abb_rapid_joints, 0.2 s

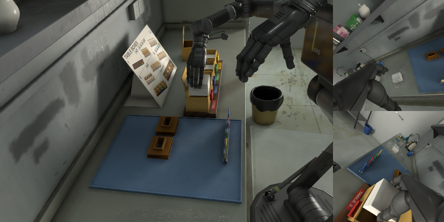R joints 73 70 -78 105 104 -55 -42, 439 -271 158, 8 -2 -100, 37 93 1, 85, tips 14 -3 125, 21 99 126, 3 96 126, -13 96 122, -28 99 105. L joints 110 58 -62 104 84 -104 43, 432 290 473, 0 0 -100, -100 0 0, 96, tips 15 12 123, 21 -106 124, 4 -106 125, -13 -107 122, -28 -104 102. Torso joints 354. Base. Camera 732 864 793, -10 -83 -56, -98 18 -9
T_ROB_R: MoveAbsJ [73.5,69.8,-78.1,104.7,104.2,-54.8,-42.5], vmax, fine, tool0;
T_ROB_R: g_MoveTo 85.3;
T_ROB_R: Set_thumb [14.5,-2.5,125.4];
T_ROB_R: Set_index [21.0,99.2,126.3];
T_ROB_R: Set_middle [3.4,96.4,126.0];
T_ROB_R: Set_ring [-12.7,96.4,122.3];
T_ROB_R: Set_little [-27.9,98.7,105.3];
T_ROB_L: MoveAbsJ [109.5,57.9,-62.3,103.9,83.6,-104.2,42.9], vmax, fine, tool0;
T_ROB_L: g_MoveTo 96.0;
T_ROB_L: Set_thumb [15.0,12.0,123.1];
T_ROB_L: Set_index [21.1,-105.7,124.2];
T_ROB_L: Set_middle [4.0,-106.2,125.3];
T_ROB_L: Set_ring [-12.5,-106.9,121.5];
T_ROB_L: Set_little [-28.1,-104.4,102.2];
Set_torso [353.9];
Set_base [0.0,0.0,0.0];

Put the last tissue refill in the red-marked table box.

T_ROB_R: MoveAbsJ [72.9,71.2,-77.6,103.9,105.6,-55.8,-44.8], vmax, fine, tool0;
T_ROB_R: g_MoveTo 70.4;
T_ROB_R: Set_thumb [14.1,28.4,126.4];
T_ROB_R: Set_index [20.3,83.2,129.3];
T_ROB_R: Set_middle [3.9,87.1,125.5];
T_ROB_R: Set_ring [-12.3,90.1,123.0];
T_ROB_R: Set_little [-27.6,99.6,104.9];
